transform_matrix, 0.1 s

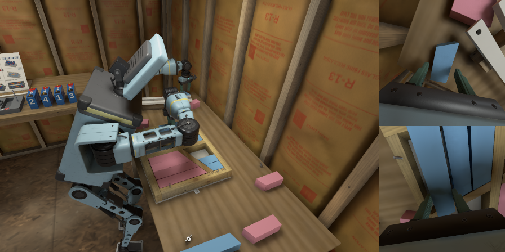R 347 124 100, 0 0 -100, 24 -97 0, 49. L 512 622 69, 0 0 -100, -84 -54 0, 63. Base. Camera 251 -893 843, 16 79 -59, 98 -17 4
right matrix: 0.971 0.240 0.004 0.347 0.240 -0.971 -0.002 0.124 0.003 0.003 -1.000 0.100; gripper: 0.049
left matrix: 0.540 -0.842 -0.001 0.512 -0.842 -0.540 0.004 0.622 -0.004 -0.001 -1.000 0.069; gripper: 0.063
base: 0.000 0.000 0.000

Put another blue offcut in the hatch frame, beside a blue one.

right matrix: 0.969 0.247 0.011 0.348 0.247 -0.969 -0.001 0.122 0.010 0.004 -1.000 0.084; gripper: 0.047
left matrix: 0.546 -0.838 0.000 0.513 -0.838 -0.546 0.004 0.621 -0.003 -0.002 -1.000 0.050
